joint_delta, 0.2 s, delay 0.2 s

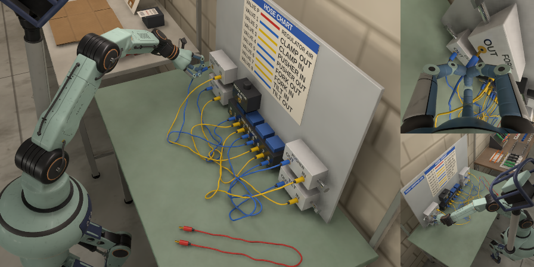R joints -60 40 74 115 -43 -34, 467 563 148, 71 18 -68, 55 -75 37, 1, tips 0 -9 133, 6 3 130, -7 7 134. Torso joints 221. Base. Camera 447 -811 1105, 1 72 -70, 100 -2 0

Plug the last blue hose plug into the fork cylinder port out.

R498498502500497501499t500507496i497499498m508493493 B500500500
